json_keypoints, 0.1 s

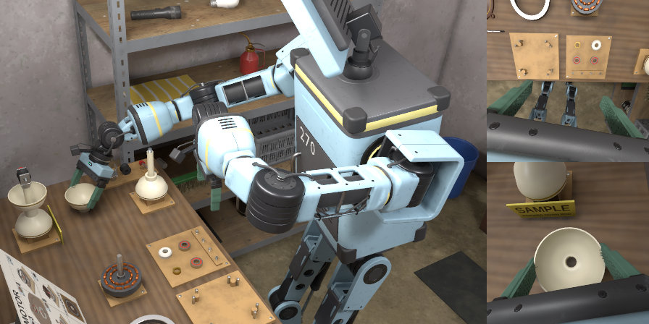R 656 -359 53, 51 25 -82, 42 -91 -1, 95. L 367 -2 298, 0 0 -100, 0 -100 0, 110. Base. Camera 689 1052 1199, -29 -75 -59, -95 32 6
{"right": {"points": [594.6, -388.3, 151.8, 632.0, -306.5, 53.6, 680.7, -411.0, 52.8]}, "left": {"points": [367.5, -2.2, 418.4, 367.5, -67.2, 298.4, 367.4, 62.8, 298.3]}, "base": [0.0, 0.0, 0.000]}

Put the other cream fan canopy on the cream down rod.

{"right": {"points": [593.3, -388.4, 171.9, 632.7, -311.3, 73.5, 677.3, -406.8, 72.9]}, "left": {"points": [367.4, -2.3, 418.5, 367.4, -67.3, 298.5, 367.3, 62.7, 298.4]}}
